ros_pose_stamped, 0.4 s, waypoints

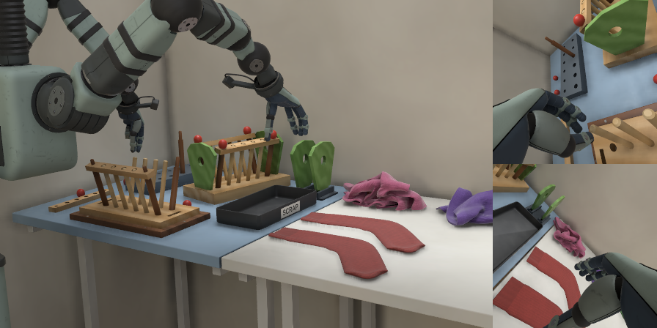R 503 -356 253, -1 0 -100, 100 0 -1, 81, tips 13 -10 103, 18 89 104, 3 90 105, -11 90 102. L 438 135 177, -18 -1 -98, -76 -64 15, 11, tips 13 -25 104, 20 -53 106, 5 -45 105, -8 -36 47. Base. Camera -658 -1449 531, 67 71 -21, 72 -70 -4
right_pose: {position: {x: 0.5030, y: -0.3555, z: 0.2525}, orientation: {x: -0.707, y: -0.707, z: 0.002, w: 0.003}}
right_gripper: {position: 0.0806}
right_thumb: {thumb_x: 0.0125, thumb_y: -0.0104, thumb_z: 0.1033}
right_index: {index_x: 0.0177, index_y: 0.0890, index_z: 0.1043}
right_middle: {middle_x: 0.0033, middle_y: 0.0896, middle_z: 0.1053}
right_ring: {ring_x: -0.0105, ring_y: 0.0899, ring_z: 0.1022}
left_pose: {position: {x: 0.4382, y: 0.1353, z: 0.1765}, orientation: {x: 0.902, y: -0.423, z: -0.079, w: 0.045}}
left_gripper: {position: 0.0113}
left_thumb: {thumb_x: 0.0135, thumb_y: -0.0254, thumb_z: 0.1044}
left_index: {index_x: 0.0196, index_y: -0.0533, index_z: 0.1061}
left_middle: {middle_x: 0.0054, middle_y: -0.0452, middle_z: 0.1047}
left_ring: {ring_x: -0.0084, ring_y: -0.0355, ring_z: 0.0471}
base: {forward: 0.0000, left: 0.0000, turn_left: 0.000}

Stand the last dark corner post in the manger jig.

right_pose: {position: {x: 0.5024, y: -0.3580, z: 0.2524}, orientation: {x: -0.707, y: -0.707, z: 0.003, w: 0.003}}
left_pose: {position: {x: 0.5101, y: 0.1720, z: 0.2084}, orientation: {x: 0.880, y: -0.471, z: -0.059, w: 0.038}}
left_gripper: {position: 0.0427}
left_thumb: {thumb_x: 0.0125, thumb_y: -0.0105, thumb_z: 0.1044}
left_index: {index_x: 0.0195, index_y: -0.0657, index_z: 0.1056}
left_middle: {middle_x: 0.0055, middle_y: -0.0662, middle_z: 0.1057}
left_ring: {ring_x: -0.0083, ring_y: -0.0339, ring_z: 0.0539}
base: {forward: 0.0000, left: 0.0001, turn_left: 0.000}
